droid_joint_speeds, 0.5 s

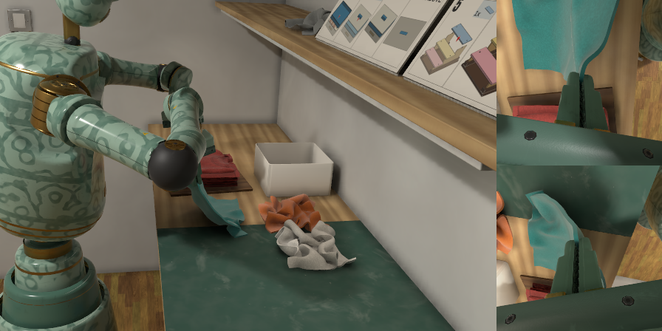R joints 86 50 -77 138 -137 103 -54, 385 -134 179, 18 21 -96, -93 -29 -23, 3. L joints 84 39 -74 133 113 -114 20, 388 97 180, 14 -17 -98, -94 29 -19, 3. Torso joints 271. Base. Camera 232 -1400 693, 21 92 -35, 98 -20 5

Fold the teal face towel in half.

[0.22, 0.11, 0.33, 0.04, 0.35, 0.19, 0.18, 0.96, 0.39, 0.07, 0.10, 0.06, 0.35, 0.07, 0.38, 1.00, 0.000, 0.000, 0.000, 0.000]
